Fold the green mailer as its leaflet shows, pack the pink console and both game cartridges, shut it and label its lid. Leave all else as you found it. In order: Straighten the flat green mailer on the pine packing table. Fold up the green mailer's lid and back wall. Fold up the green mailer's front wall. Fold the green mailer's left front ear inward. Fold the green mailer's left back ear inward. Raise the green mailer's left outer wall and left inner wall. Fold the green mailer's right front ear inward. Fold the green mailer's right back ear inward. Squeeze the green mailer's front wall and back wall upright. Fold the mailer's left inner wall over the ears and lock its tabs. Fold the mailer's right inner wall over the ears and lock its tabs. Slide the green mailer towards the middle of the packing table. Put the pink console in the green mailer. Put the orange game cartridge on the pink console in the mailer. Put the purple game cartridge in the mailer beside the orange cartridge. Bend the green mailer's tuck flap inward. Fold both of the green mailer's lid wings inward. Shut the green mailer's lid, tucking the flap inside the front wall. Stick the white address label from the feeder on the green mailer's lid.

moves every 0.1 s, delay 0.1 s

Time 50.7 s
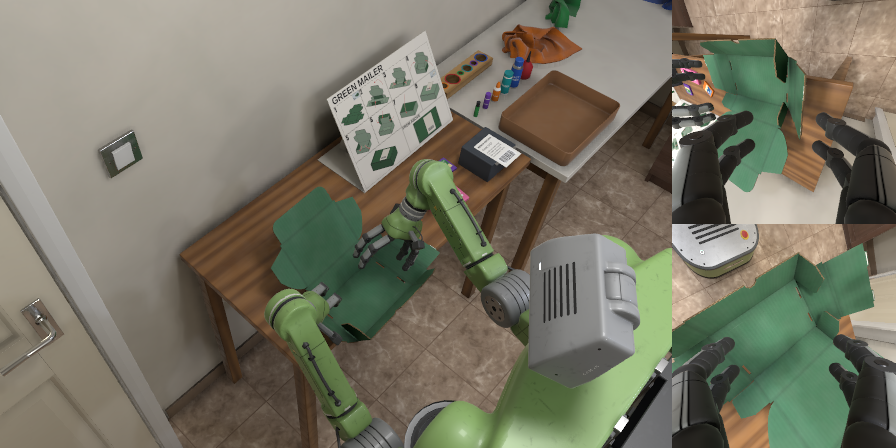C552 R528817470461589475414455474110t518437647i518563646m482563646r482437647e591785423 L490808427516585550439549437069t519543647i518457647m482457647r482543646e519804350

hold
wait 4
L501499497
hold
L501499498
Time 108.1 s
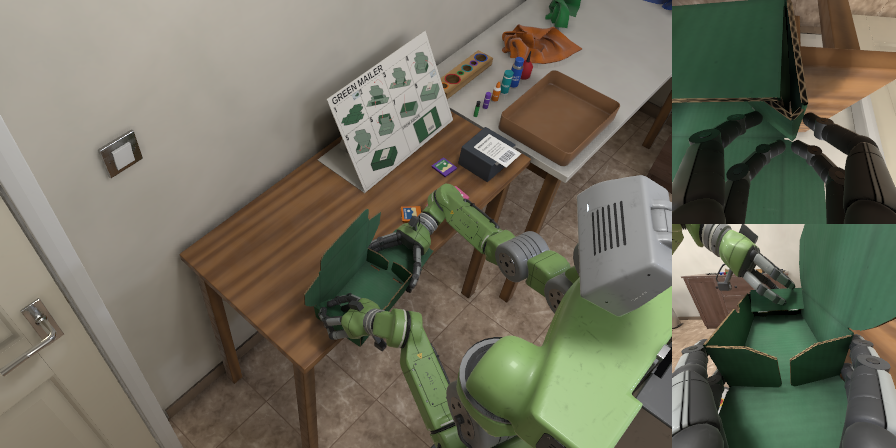C552 R533843480435522427425500566126t519416642i518578646m482576646r482426645e608803462 L499835444441562552434500425041t518527646i518470646m482497645r482515645e566813342

hold
Lm500502500r500498500
hold
hold
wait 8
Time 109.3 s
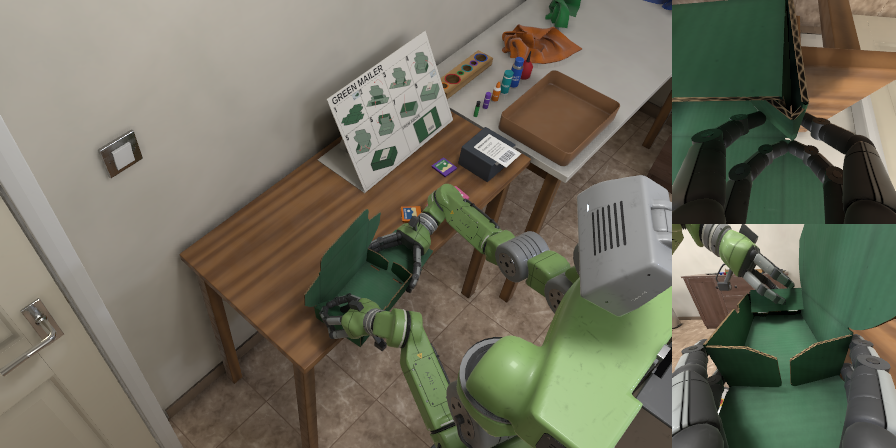C552 R533843480435522427425500566126t519416642i518578646m482576646r482426645e608803462 L499835444441562552434500425035t518523645i518472646m482499644r482512645e566813342

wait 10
Lt500491502i500500501
Lt500487500i500503501
Lt500486499i500506502
Rm500497501 Lt500482495i500513497
Rm500496502 Lt500482494
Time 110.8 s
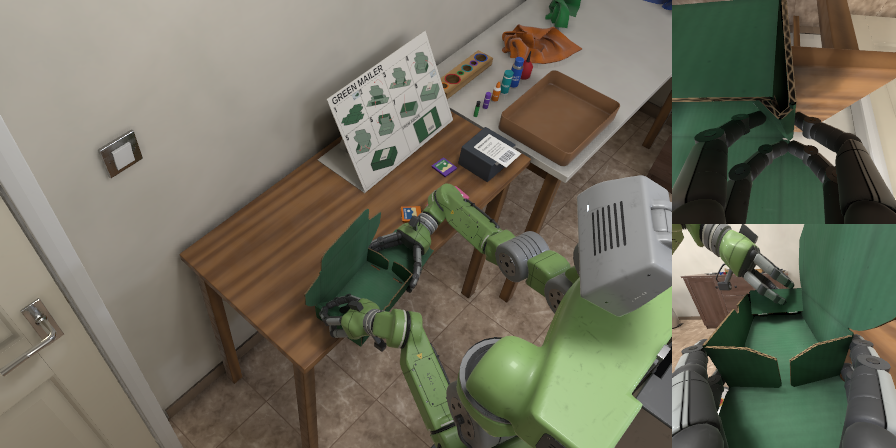C552 R533843481435522427425500566126t519416642i518578646m482576646r482425645e608803462 L499835443441562552434500425025t518515647i518473648m482498644r482512645e566813342

Rm500494503r500507502 Lt501481493
Rm500492504 Lt501481492
Rm500489504 Lt501481491
Rm500487505 L502499501t500481490
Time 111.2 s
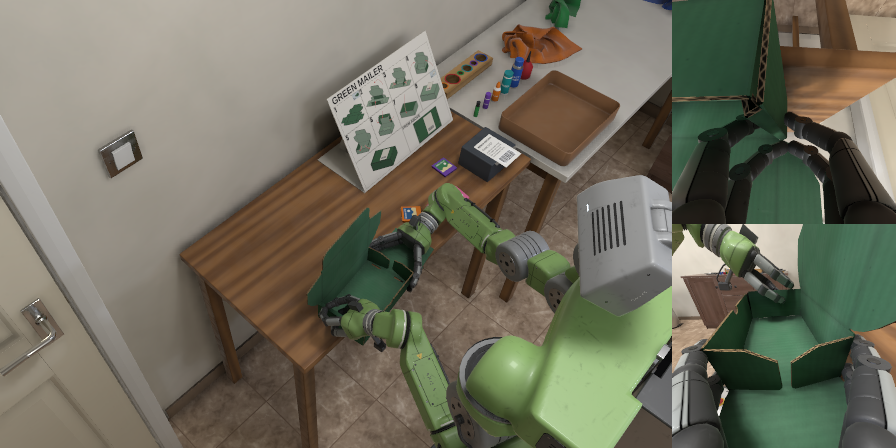C552 R533843481435522427425500567126t519416641i518579645m482577646r482426644e609803463 L498835443441562552434499425010t519505645i518478645m482498644r482512645e567813342

hold
hold
hold
hold
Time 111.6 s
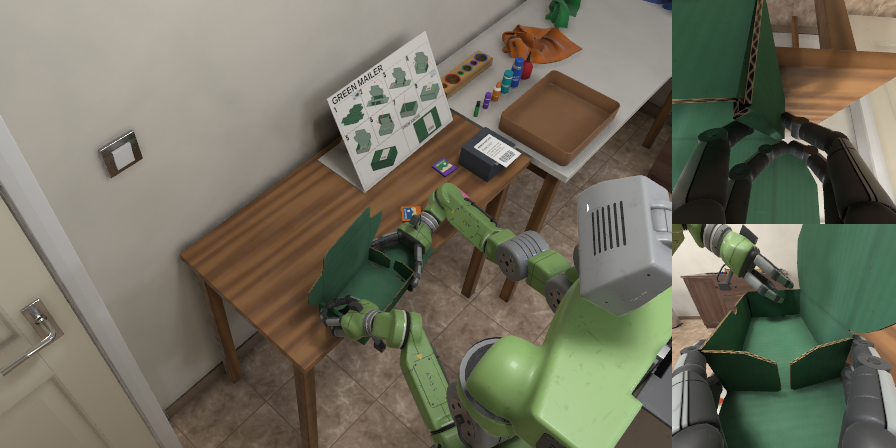C552 R534843481435522427425500567126t519415641i518579645m482575646r482425644e609803463 L498835443441562551434499425007t519502644i518478645m482498644r482512645e567813342

hold
Lm500491502r500491498
hold
Lm500491502
Lm500490502r500495499
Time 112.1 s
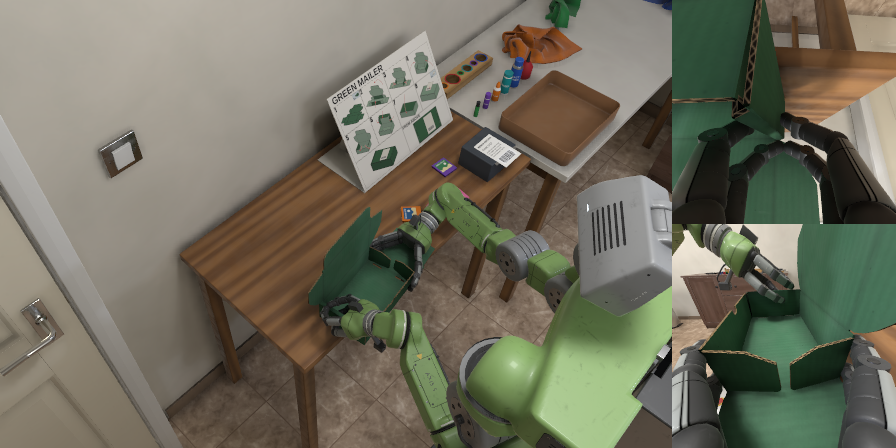C552 R534843481435522427425500567126t519415641i518579645m482575646r482424644e609803463 L498835443441562551434499425007t519501644i518478645m482493645r482507644e567813342

Rm500498500 Lm500489502
Rm500499499 Lm500488503
Rm500500499
Rm500496501
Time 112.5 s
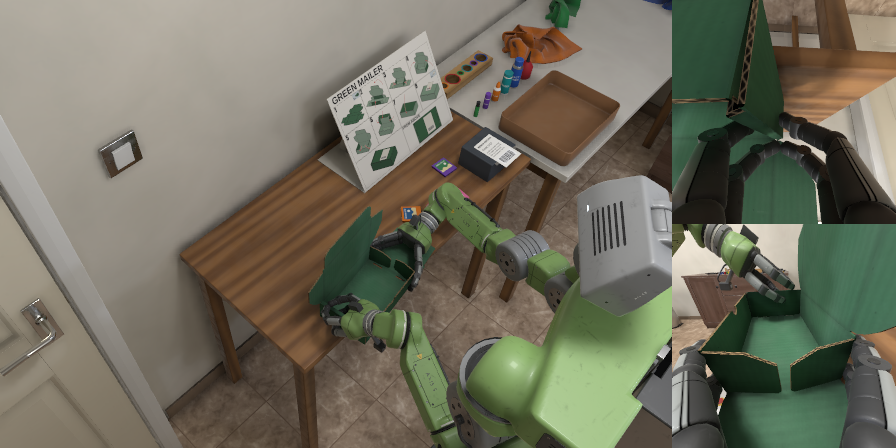C552 R534843481435522427425500566126t519414641i518579645m482577645r482425644e609803463 L498835443440562552434499425005t519499643i518478645m482488645r482503643e567813342

Ri500496502m500493503r500507502
Rm500491504r500506502
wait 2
L502502502
Rm500497502 L502506502
Rm500494503 L502510501
